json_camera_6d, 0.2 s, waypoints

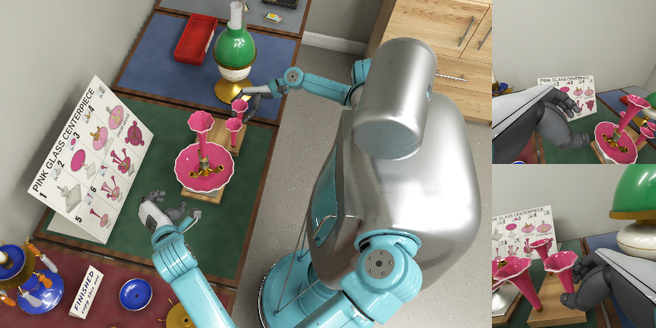R -20 -163 1540, -46 87 16, -83 -49 26, 28, tips 16 25 125, 24 68 126, 7 69 125. L -178 88 1071, 27 -25 93, 92 34 -18, 40, tips 15 -19 125, 24 -74 126, 6 -75 125. Base. Camera 1308, 4 -53 -85
{"right": {"position": [-0.020, -0.163, 1.540], "rotation": [-0.311, 0.014, -0.950, -0.829, -0.492, 0.264], "gripper": 0.028, "thumb": [0.016, 0.025, 0.125], "index": [0.024, 0.068, 0.126], "middle": [0.007, 0.069, 0.125]}, "left": {"position": [-0.178, 0.088, 1.071], "rotation": [0.271, -0.907, -0.321, 0.924, 0.339, -0.176], "gripper": 0.040, "thumb": [0.015, -0.019, 0.125], "index": [0.024, -0.074, 0.126], "middle": [0.006, -0.075, 0.125]}, "base": [0.000, 0.000, 0.000]}

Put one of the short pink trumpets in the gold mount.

{"right": {"position": [-0.020, -0.163, 1.540], "rotation": [-0.311, 0.014, -0.950, -0.829, -0.492, 0.264], "gripper": 0.020, "thumb": [0.016, 0.030, 0.125], "index": [0.024, 0.062, 0.126], "middle": [0.007, 0.065, 0.125]}, "left": {"position": [-0.178, 0.089, 1.071], "rotation": [0.271, -0.907, -0.321, 0.924, 0.339, -0.176], "gripper": 0.040, "thumb": [0.015, -0.019, 0.125], "index": [0.024, -0.075, 0.126], "middle": [0.006, -0.075, 0.125]}, "base": [0.000, 0.000, 0.000]}
